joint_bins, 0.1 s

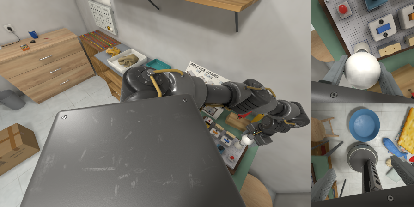R joints 167 61 -135 140 -83 40 -162, 310 -400 544, 0 0 -100, -64 -76 0, 110. L joints 73 9 -100 32 -69 2 113, 642 231 138, 0 0 -100, 2 100 0, 58. Torso joints 935. Base. Head 80 52. Camera 63 74 823, 11 60 -79, 98 -17 0

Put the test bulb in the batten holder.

128 128 128 128 128 128 128 255 127 127 127 125 129 129 127 128 128 128 128 128 128 128
